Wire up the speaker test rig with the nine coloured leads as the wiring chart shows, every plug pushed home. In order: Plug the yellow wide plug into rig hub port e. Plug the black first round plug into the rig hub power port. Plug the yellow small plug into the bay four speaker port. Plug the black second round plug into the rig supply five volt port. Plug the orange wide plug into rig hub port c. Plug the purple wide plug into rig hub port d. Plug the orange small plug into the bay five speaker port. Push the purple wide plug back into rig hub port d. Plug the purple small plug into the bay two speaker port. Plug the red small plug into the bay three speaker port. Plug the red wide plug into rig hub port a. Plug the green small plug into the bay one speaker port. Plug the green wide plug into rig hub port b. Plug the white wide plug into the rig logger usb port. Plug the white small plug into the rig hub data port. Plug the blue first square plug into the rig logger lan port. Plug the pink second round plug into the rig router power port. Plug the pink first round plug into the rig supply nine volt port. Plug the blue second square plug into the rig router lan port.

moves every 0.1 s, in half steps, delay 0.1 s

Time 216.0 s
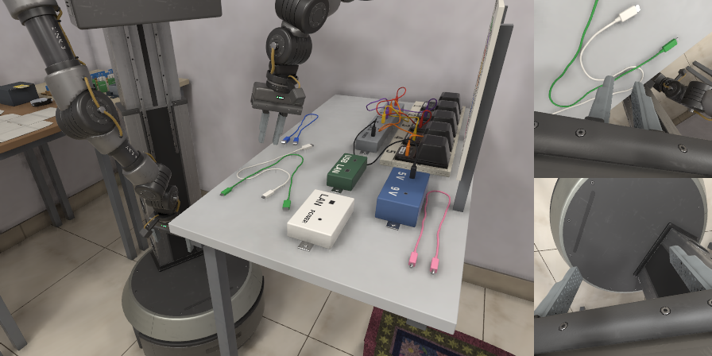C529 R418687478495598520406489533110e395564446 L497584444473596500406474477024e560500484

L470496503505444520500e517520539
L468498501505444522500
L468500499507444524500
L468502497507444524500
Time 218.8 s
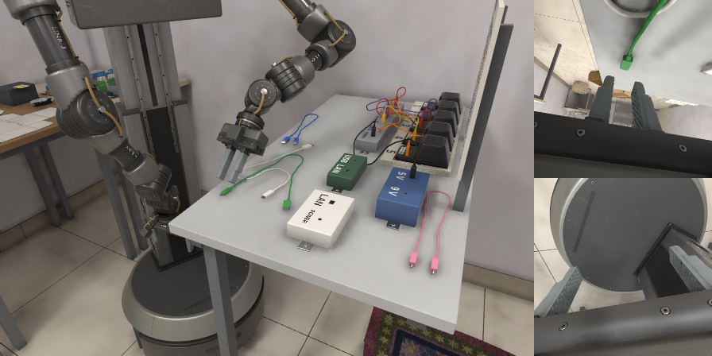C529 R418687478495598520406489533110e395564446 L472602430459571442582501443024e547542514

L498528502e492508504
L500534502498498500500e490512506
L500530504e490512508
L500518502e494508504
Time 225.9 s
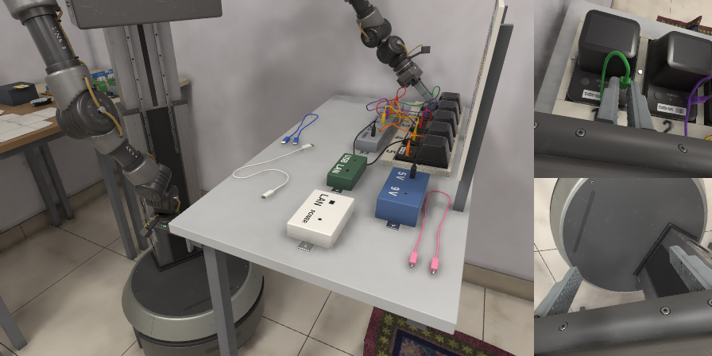C529 R418687478495598520406489533110e395564446 L641598553561571464450499414012e562497578

L500512498
L500512498
L500512500
L500514500
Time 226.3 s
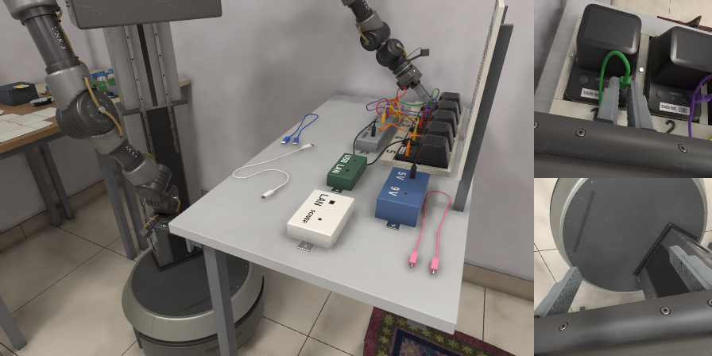C529 R418687478495598520406489533110e395564446 L641599552561570464450499414012e562499578

L500518500
L500522500
L500524500
L500528498
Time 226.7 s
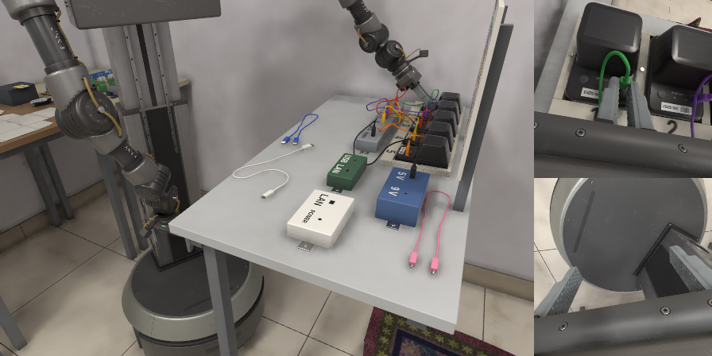C529 R417687478496598520406489533110e395564446 L641600553562569464450500414012e561501578

L500528498
L502504500500500502500
hold
hold
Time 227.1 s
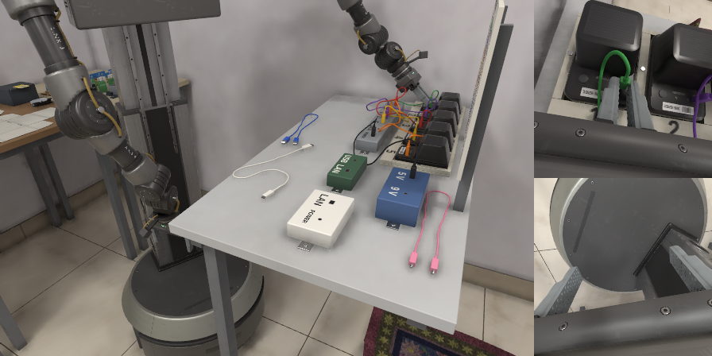C529 R418687478495598520406489533110e395564446 L641601553562569463450499414012e561501578

L500504500
hold
hold
L498504498502500502500
hold
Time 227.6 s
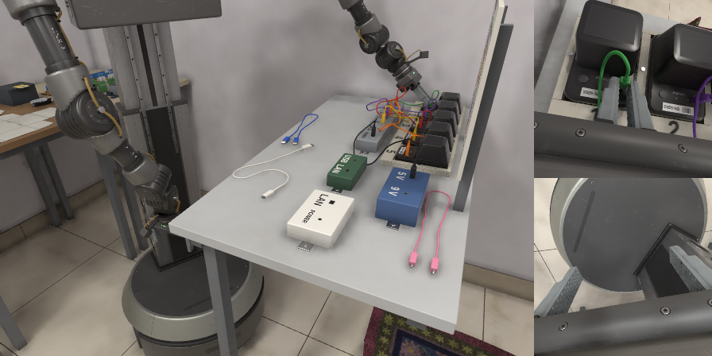C529 R418687478495598520406489533110e395564446 L641601553562570463450500414012e561501578

hold
hold
L500500500500500500500
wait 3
L500500500500500500510
hold
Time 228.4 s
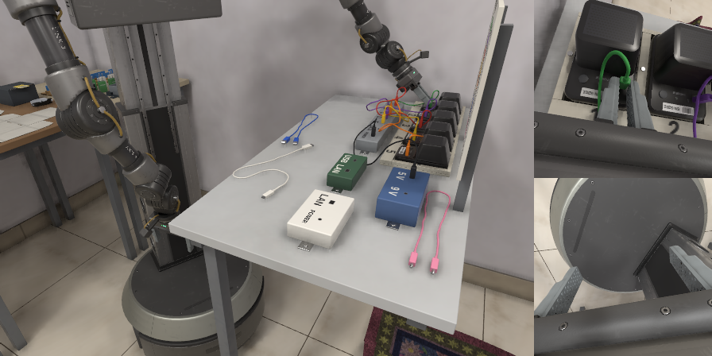C529 R418687478495598520406489533110e395564446 L641601553562570464450500414012e561501578

hold
hold
L496490502500500502500
L488464508502500504500
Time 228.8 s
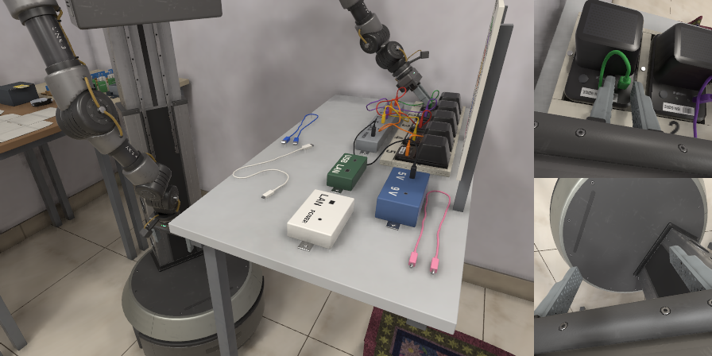C529 R418687478495598520406489533110e395564446 L641601553561570464450500414022e561500578

L474438511504500506500
L452420508510500512500
L428420495511500518500
L411430477513498522500
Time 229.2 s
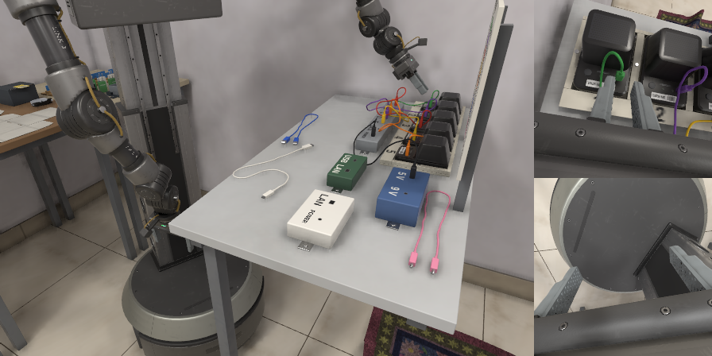C529 R418687478495598520406489533110e395564446 L633587554556576468450501413022e565478578

L397450462515498523526
L392464452515500523500
R500500500 L392474448513500520500
L392478446511500520500
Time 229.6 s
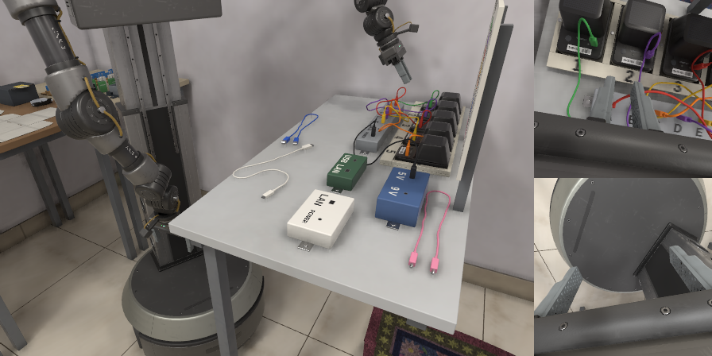C529 R418687478495598520406489533110e395564446 L612579546545586476451502413036e566458573

L392482442511500520500
L392484438513500520500
L392488436513500520500
L392494436513500520500
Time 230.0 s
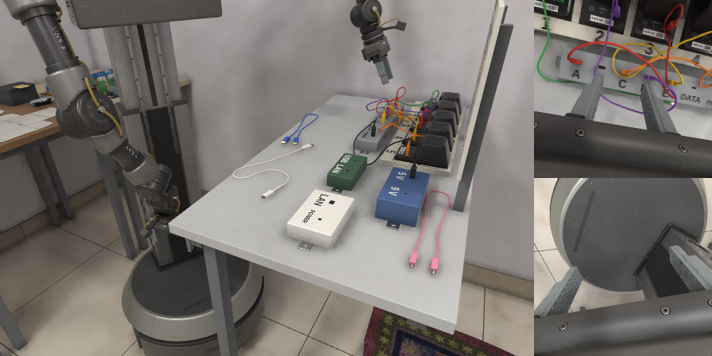C529 R418687478495598520406489533110e395564446 L592575534534593484451503413048e566452570

L398502438513500520500
L412510443513500520500e516556491
L426516449511500520500e514588502
L443524458511500518500e499640536
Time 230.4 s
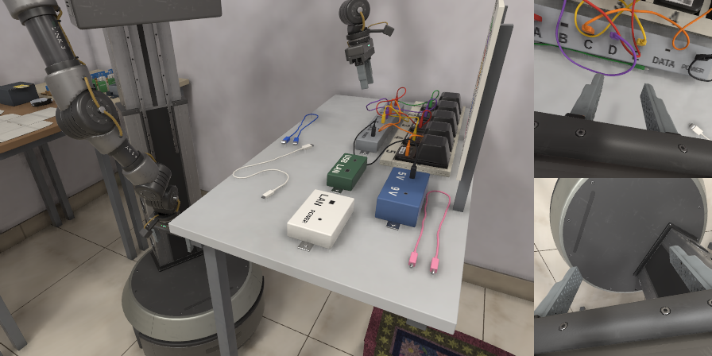C529 R418687478495598520406489533110e395564447 L574577523521597492450504413048e568462569

L465538469509498514500e478694551
L483550477510498512500e469702531
L489560482509498514500e474662497
L499572480508500512500e487606474
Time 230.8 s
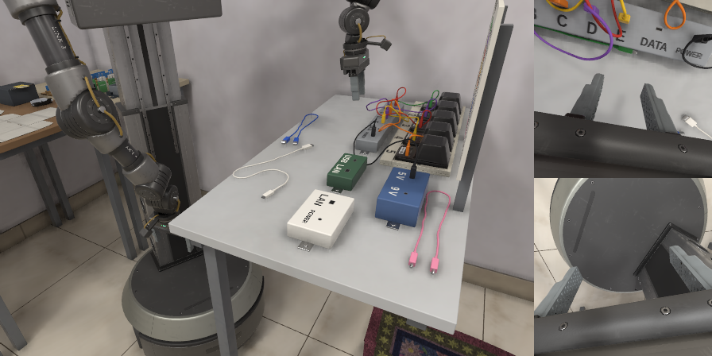C529 R418687478495598520406489533110e395564446 L569585518511599498451504413048e564496575

L515584485506500508500e497562470
L524578493e497542476
L524560499e495532486
L514534502
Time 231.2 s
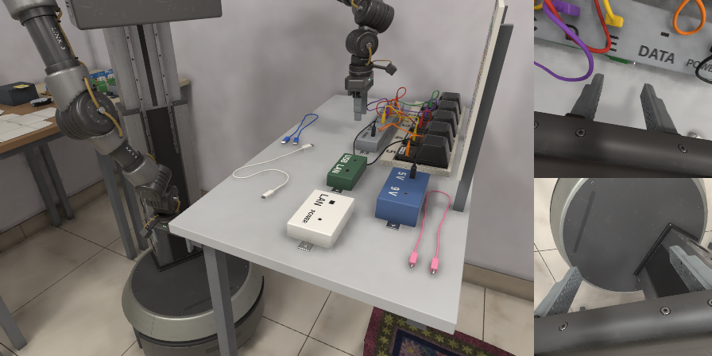C529 R418687478495598520406489533110e395564446 L572600516507600501451504413048e563506570

L504514502500500498500
L500502500
hold
hold
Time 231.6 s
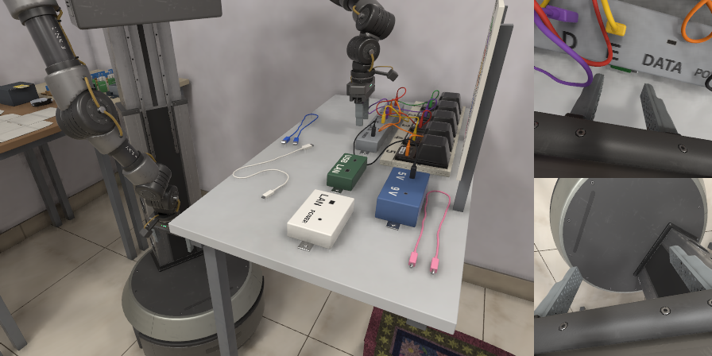C529 R418687478495598520406489533110e395564446 L573602516508600501451505413048e563507570

hold
L502504500502500500500
L504508498502500498500
L506512498504500498500
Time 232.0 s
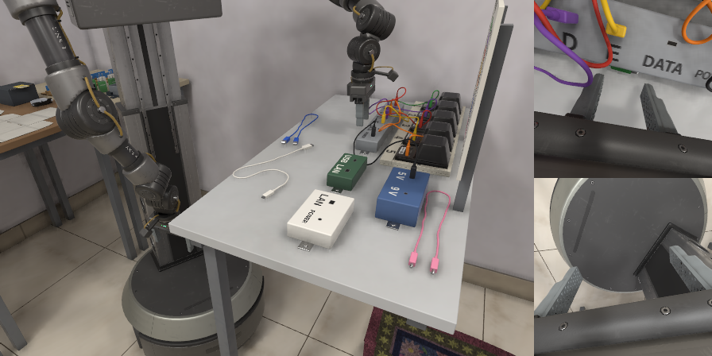C529 R418687478495598520406489533110e395564446 L573603516508600502451506413048e563509570

L506512498
L506512498502500498500
L504512498502500498500
L502510498
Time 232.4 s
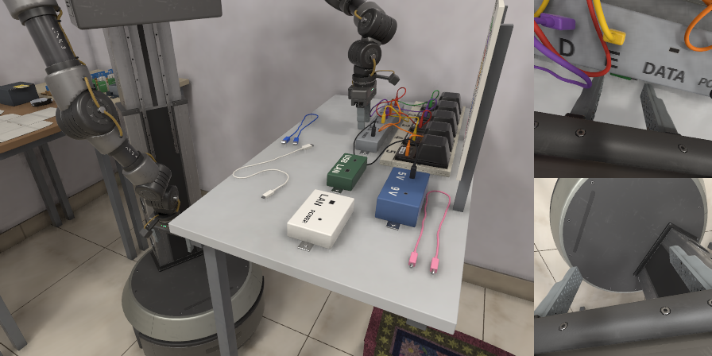C529 R418687478495598520406489533110e395564446 L575605516509599504451508413048e562511568

L502510498
L502512500
L502512500
L500510500
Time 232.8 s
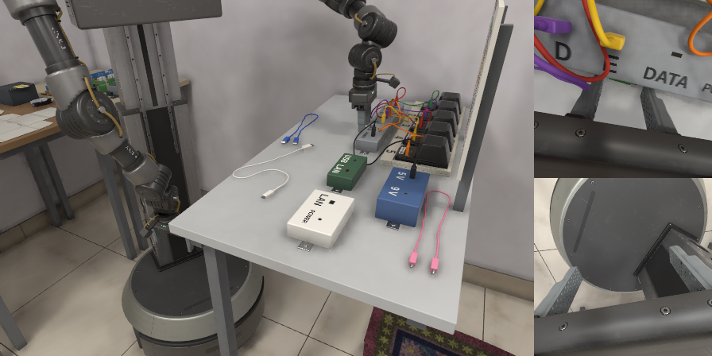C529 R418687478495598520406489533110e395564446 L575607515510599504451508413048e562513568

hold
hold
hold
L500500500502500500485
hold
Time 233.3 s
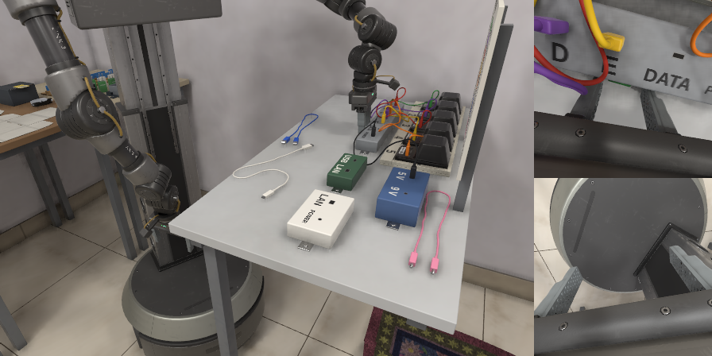C529 R418687478495598520406489533110e395564446 L575608515510599504451508413048e561514567

L500500500500500500500
hold
hold
L500500500500500500494
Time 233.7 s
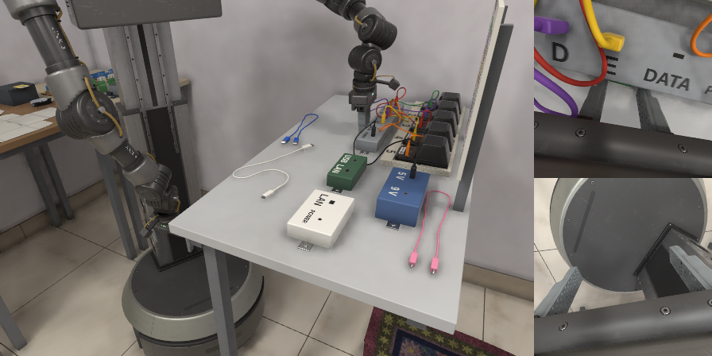C529 R418687478495598520406489533110e395564446 L575608515509599504451508413037e561514567

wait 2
L484498509
L467496521500500498500
L459496529496502494500
L461498529492502488500
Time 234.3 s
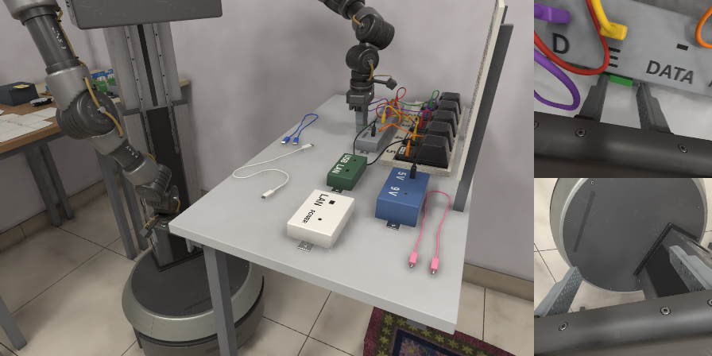C529 R418687478495598520406489533110e395564446 L572608517510599505451509413037e561512569

L467498525489502484500
L471498521485500481500
L477500517483500479500
L479500515483502479500
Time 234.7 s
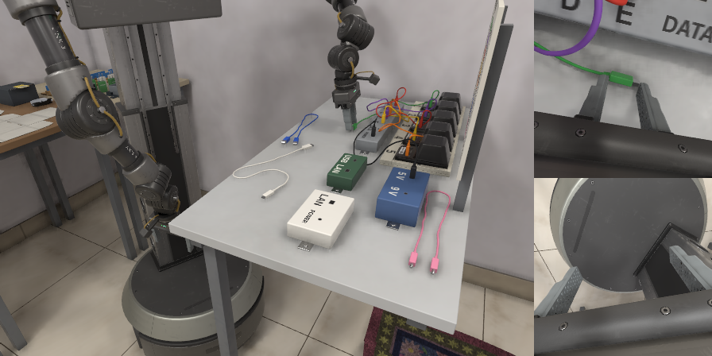C529 R418687478495598520406489533110e395564446 L565608523522598496451508413037e560504578

L482498513485502479500
L482498511485502479500
L484500511483502479500
L486500511483502477500
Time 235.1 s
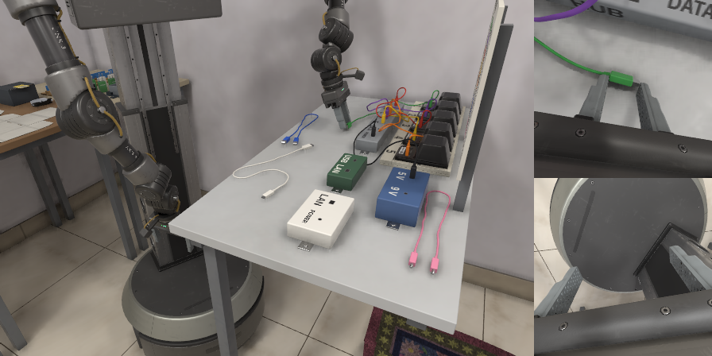C529 R418687478495598520406489533110e395564446 L562607525533594487451506413037e559500582

L488500514483502477500
L488500514485500477500
L488500514485500477500
L490500512485500477500
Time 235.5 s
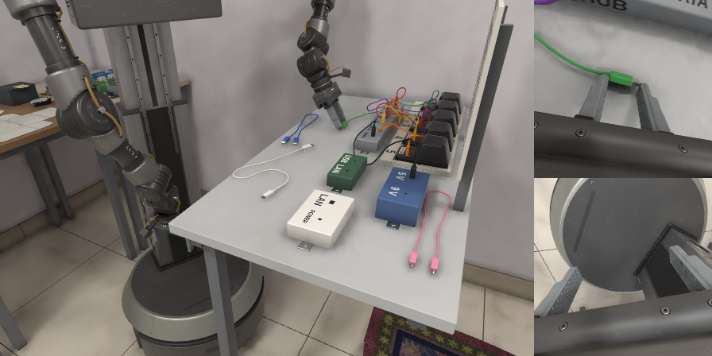C529 R418687478495598520406489533110e395564446 L559607528547585477451503413037e548507592

L490500512485502475500
L490502512485502475500
L488502512485502475500
L490502510483500477500
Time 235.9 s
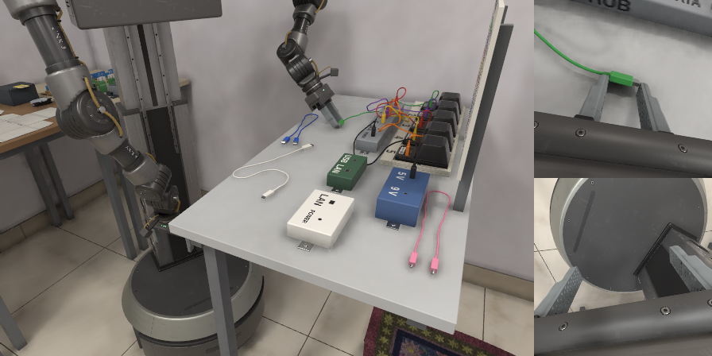C529 R418687478495598520406489533110e395564446 L557607530559574468451502413037e534518599

L490502508485500477500
L492502506487500482511
L496502502492502488500
L498500500
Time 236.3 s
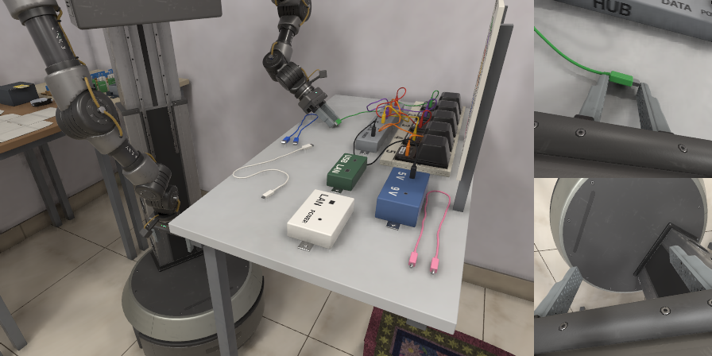C529 R418687478495598520406489533110e395564446 L555608532567564462451500413037e525523601

hold
L500496500
L500484500
L500468500
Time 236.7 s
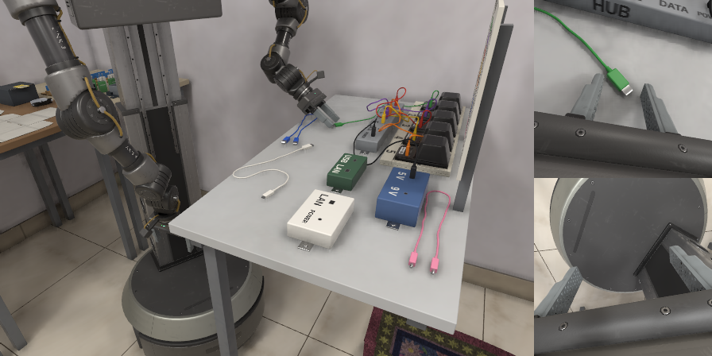C529 R418687478495598520406489533110e395564446 L555607532568562461450500413048e524524602

L500462498
L500466498
L500480498
hold
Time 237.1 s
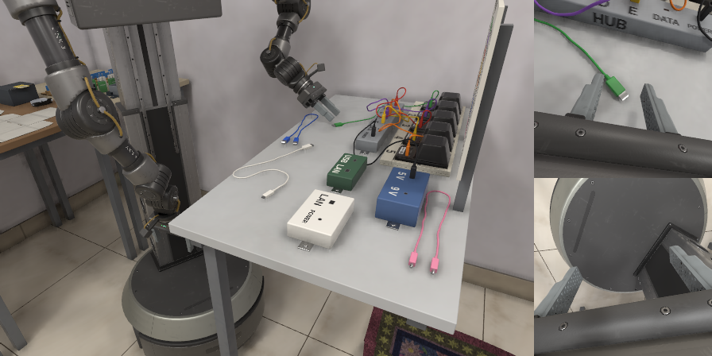C529 R418687478495598520406489533110e395564446 L555601531568562461450500413048e526520603

hold
hold
L490478508500494508484
L477460515499490518500
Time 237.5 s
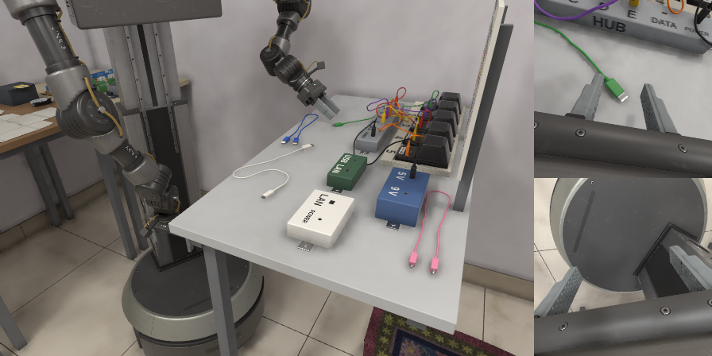C529 R418687478495598520406489533110e395564446 L554599532568563461451500413045e527519603

L461456525499482534500
L451468530498478544500
L451480530498474550500e595416465
L455492528498474552500e625408430
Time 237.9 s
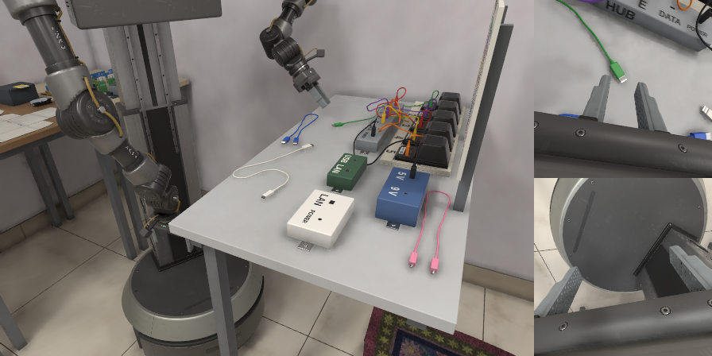C529 R418687478495598520406489533110e395564446 L545592537554578469465487407032e538505602

L465500523498474552500e632402403
L473504521498474552500e618394392
L483506517500474552500
L489510516500472554500
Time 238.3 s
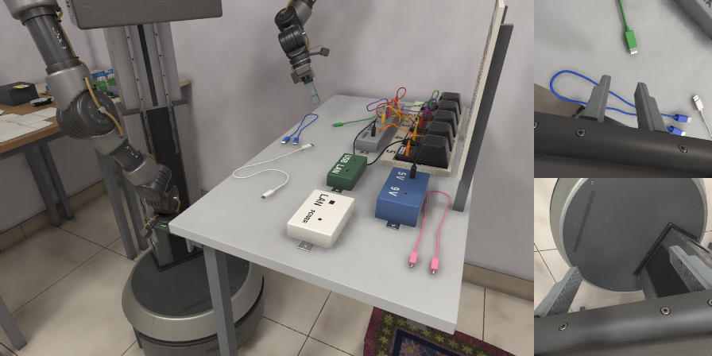C529 R418687478495598520406489533110e395564446 L540593541529592474488476404032e561486584

L498512512500472554500
L504514506500472554500
L512516502500474554500
L520516495500474554500
